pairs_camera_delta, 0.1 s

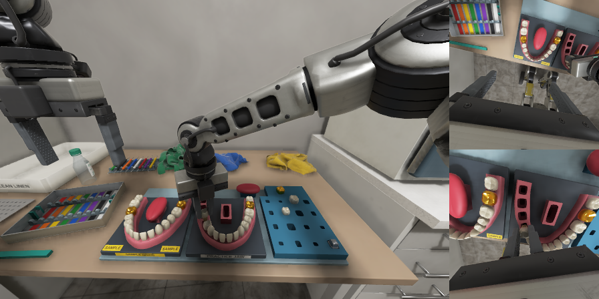R -52 157 383, 0 90 43, 93 -16 34, 18. L -241 13 254, 0 90 43, 100 0 -1, 110. Base. Camera 394, 0 -90 -43

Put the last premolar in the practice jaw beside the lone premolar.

R: position x=+0 y=+5 z=+3 rotation rx=+0.0 ry=-0.1 rz=+0.0 grip=-18
